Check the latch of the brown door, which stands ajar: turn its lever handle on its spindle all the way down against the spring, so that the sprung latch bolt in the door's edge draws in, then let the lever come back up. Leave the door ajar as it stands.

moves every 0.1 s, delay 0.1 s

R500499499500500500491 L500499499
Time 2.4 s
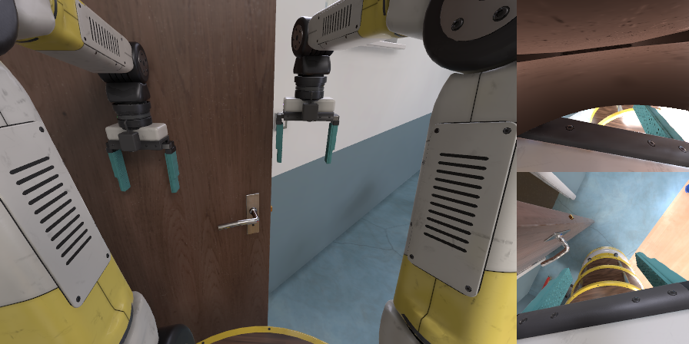C525 R528557386500600500600500495110e551492301 L435569369500600500600500495110e449490283

R499501498500500502500
R497504497501501504482
R493509496501502509500
R488514494501502514489
R486518493502503517500
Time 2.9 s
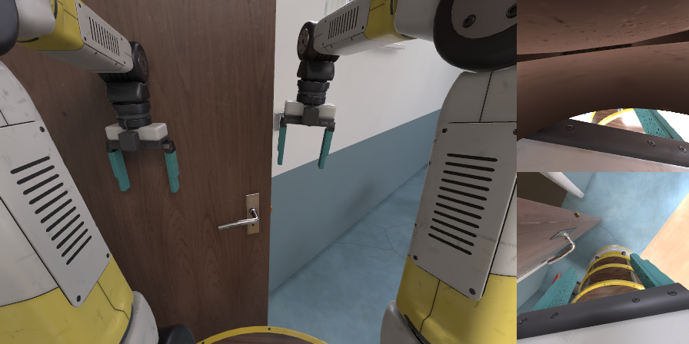C525 R524562385487599501599513493082e553491298 L435569369500600500600500495110e449490283

R485519491502503518491
R484520490502503519500
R483521491502503519491 L501500499
R484522490502503518500
R484523490502503518491
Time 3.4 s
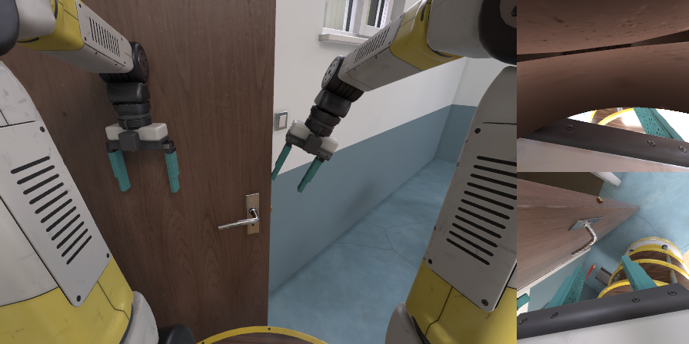C525 R515573380454589505588546488064e557491291 L435569369500600500600500495110e449490283

R483523489501503518500
R483522489501503518500
R483522490502503518500
R483522491502503518500
R483521492501503518500
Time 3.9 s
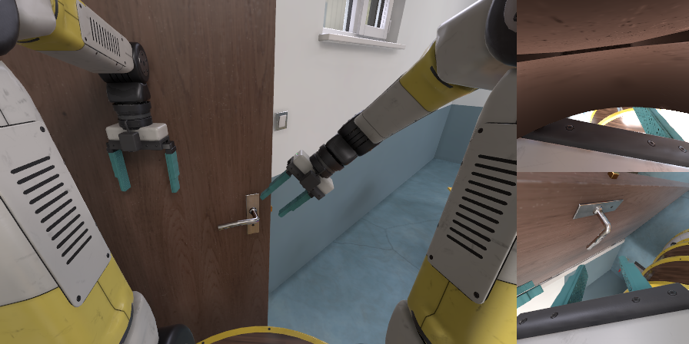C525 R505586375427568511566573485055e558491294 L435569369500600500600500495110e449490283

R483520493502503518500
R483519494502503518500
R483517495502504518500
R483516496502503518500
R484514498502503518500
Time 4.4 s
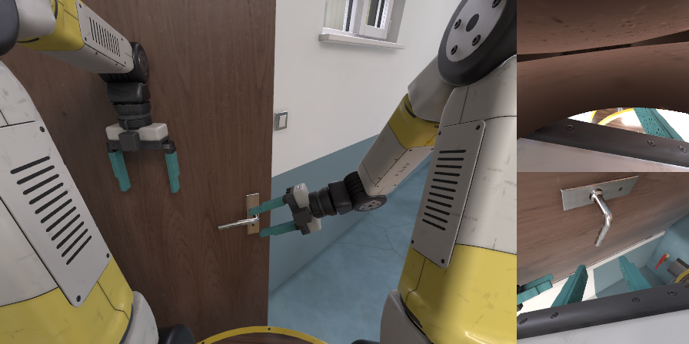C525 R497596372411542517540590484055e560495308 L435569369500600500600500495110e449490283

R485512500502503517500
R487509501501503515500
R490506502501502512500
R494503501501501508500
R498501500
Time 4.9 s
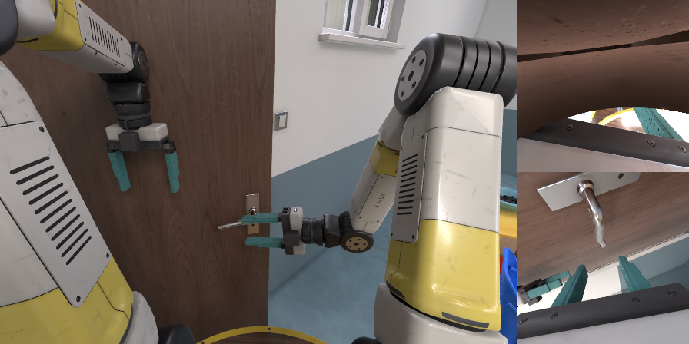C525 R490602373404515522512598485055e563508333 L435569369500600500600500495110e449490282

R499500499
hold
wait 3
R500499498
R500499497
hold
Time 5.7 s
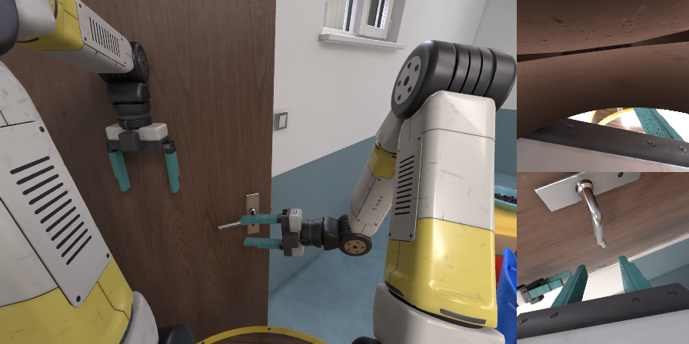C525 R489602373403514522511598485055e563508333 L435569369500600500600500495110e449490283

hold
R499500500
R495501504
R489503509500500501500
R483505515
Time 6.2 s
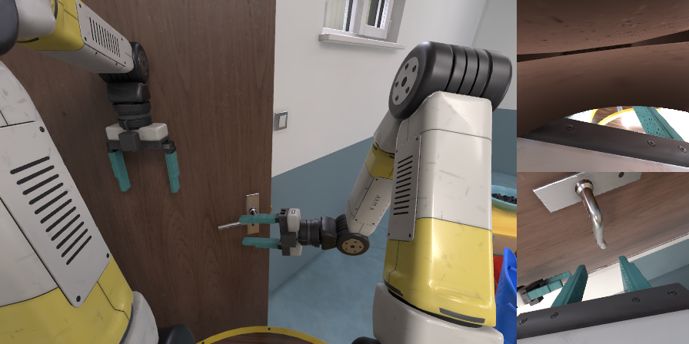C525 R487603375403514522510598485055e562510335 L435569369500600500600500495110e449490283

R479506520
R479506519
R481505516500501500460
R487503511500501500460
R493502506501500500460
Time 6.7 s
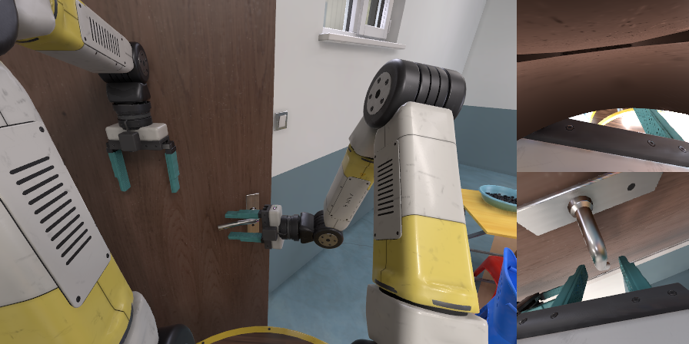C525 R476606385403513522510598485055e557514343 L435569369500600500600500495110e449490282

R497500502
R499499500500500500460
R501499499500500500476
hold
hold
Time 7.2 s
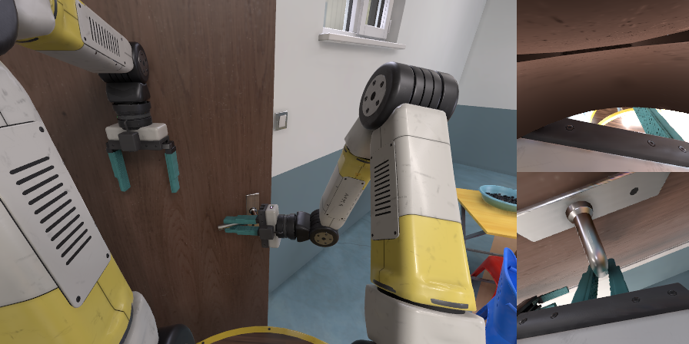C525 R475606385403514521511598485018e557514343 L435569369500600500600500495110e449490282

hold
hold
R500498499
R500499499500501502500
R501502499501501499500
R501506499502501494500
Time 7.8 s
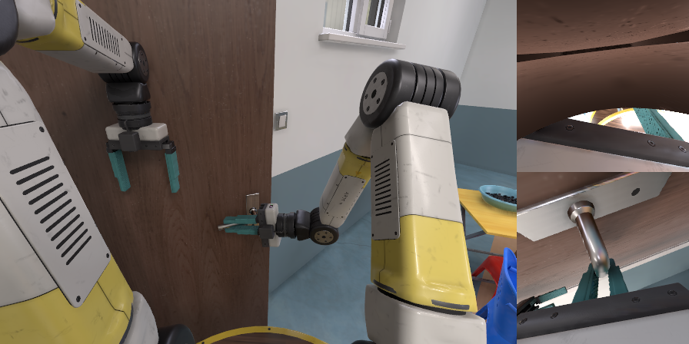C525 R475607385404516521514598486017e556514342 L435569369500600500600500495110e449490282

R502511499504501488500
R503514500505501484500
R505515500505501482500
R506515501505501482500
R507515501505501482500
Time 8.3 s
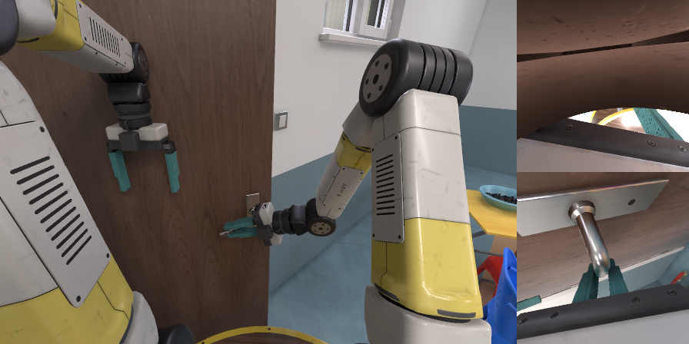C525 R476613386411538524538592494017e553508336 L435569369500600500600500495110e449490283

R508514501505501482500
R509513501505500482500
R510512502505500483500
R510510502505500485500
R510508501504500487500
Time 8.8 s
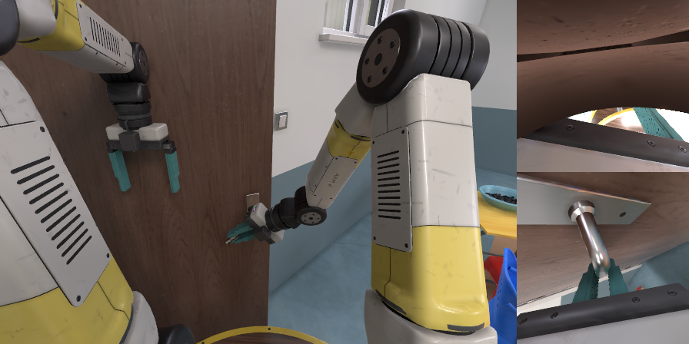C525 R480620387427562529565576502017e548502327 L435569369500600500600500495110e449490283

R509506501503501489500
R508504501503501491500
R507503500
hold
hold
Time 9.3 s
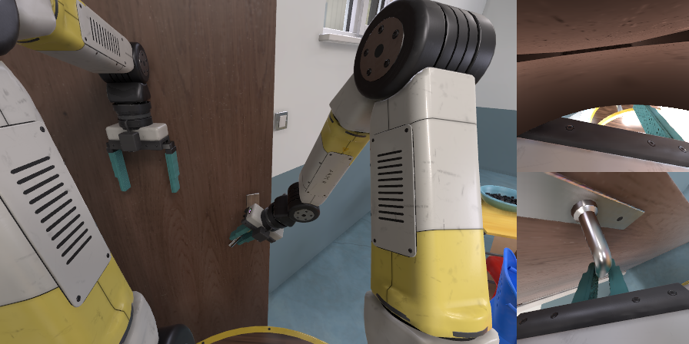C525 R482622388435569533574567506018e546500323 L435569369500600500600500495110e449490283

R502498498497500505500
R498493497495500512500
R495489497495500517500
R494487497495500519500
R495486498495500519500
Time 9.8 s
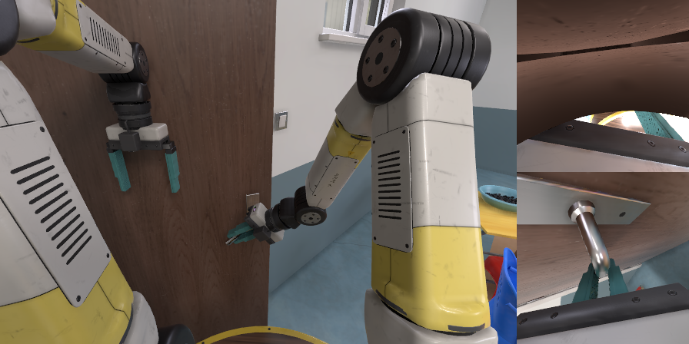C525 R479618386422556528558581500017e549502328 L435569369500600500600500495110e449490283

R495486498495500519500
R496485498495500520500
R496485498495500520500
R498486499495500518500
R498487499496500516500
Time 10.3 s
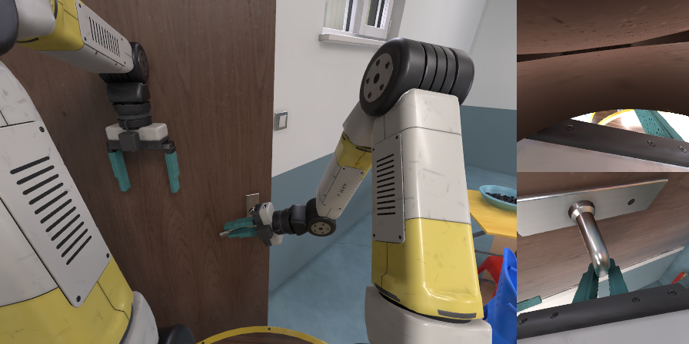C525 R476611386409533524532594491017e553508335 L435569369500600500600500495110e449490283

R499490499497500513500
R500493499498500510500
R500495499499500507500
R500497499499500505500
R500498499499500504500
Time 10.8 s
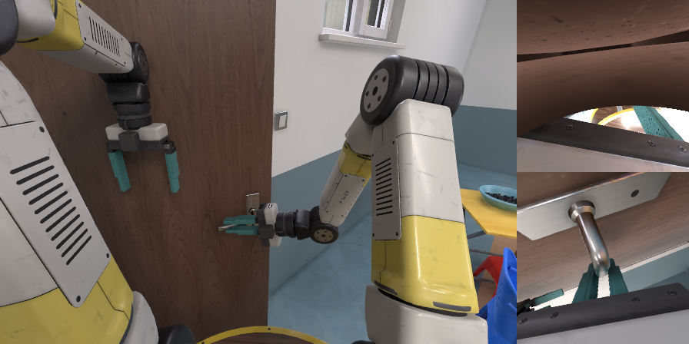C525 R476607386404518522515598486017e556513341 L435569369500600500600500495110e449490283

R500498499499500504500
R500498499
R500498499500500503538
R500498499499500504500
R500497499499500504500
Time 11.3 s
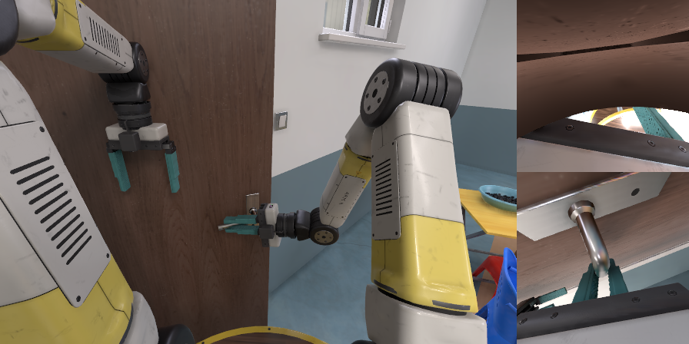C525 R476606386404516522513598485017e557514342 L435569369500600500600500495110e449490283

hold
hold
hold
hold
R500499499500500501500
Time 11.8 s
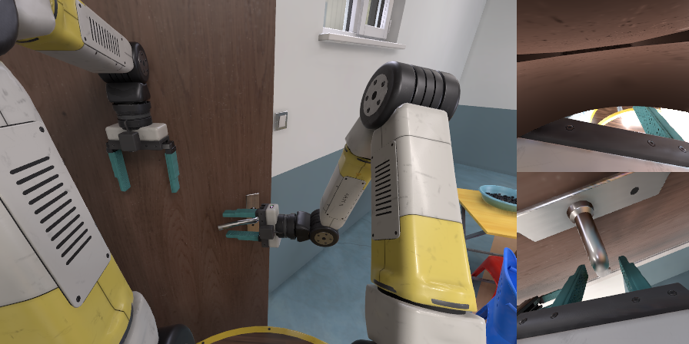C525 R475606385403513522510598485055e557515343 L435569369500600500600500495110e449490282

hold
hold
R505498494
R512496488
R518495482e505492490
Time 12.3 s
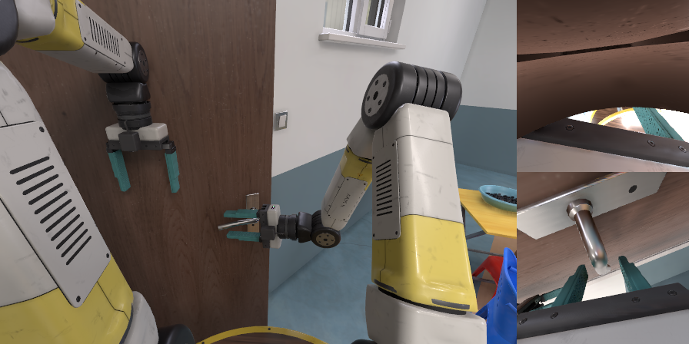C525 R478605383403513522510598485055e558514342 L435569369500600500600500495110e449490282

R522494478
R524494476
R524494476
R524494476
R523494477500499499500
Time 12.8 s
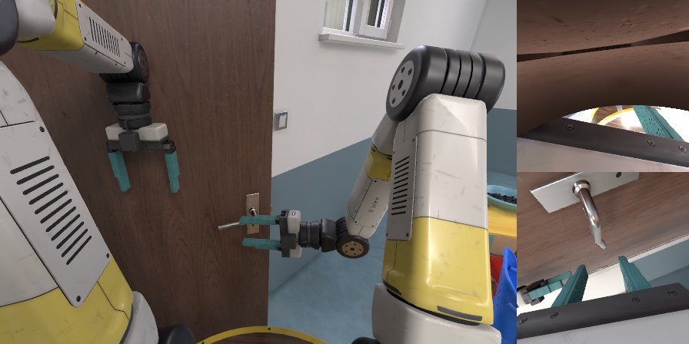C525 R489602372403513522510598485055e563510335 L435569369500600500600500495110e449490283

R517495483
R510497490
R504499495
hold
hold
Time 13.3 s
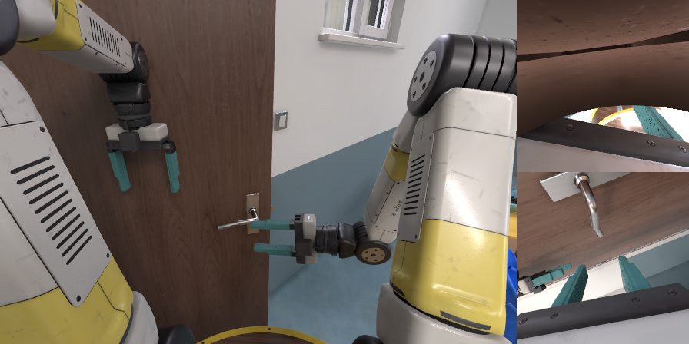C525 R496601366403514522511598485055e566507329 L435569369500600500600500495110e449490283

hold
hold
hold
hold
hold
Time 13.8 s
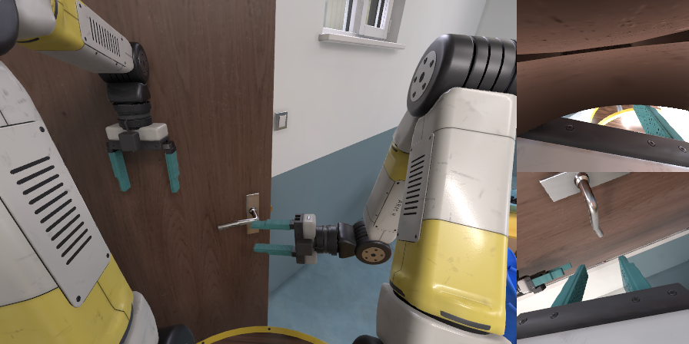C525 R496601366403514522511598485055e566507329 L435569369500600500600500495110e449490283

hold
hold
hold
hold
hold
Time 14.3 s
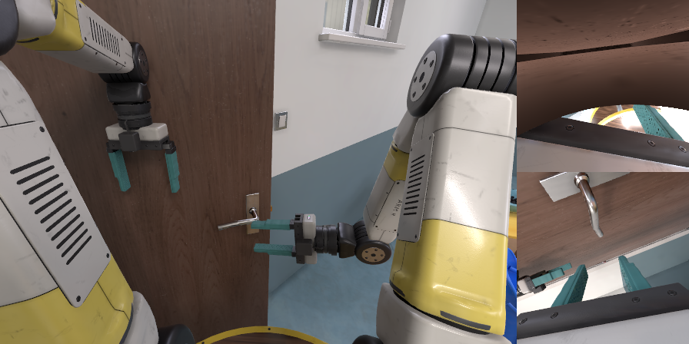C525 R496601366403514522511598485055e566507329 L435569369500600500600500495110e449490283

done
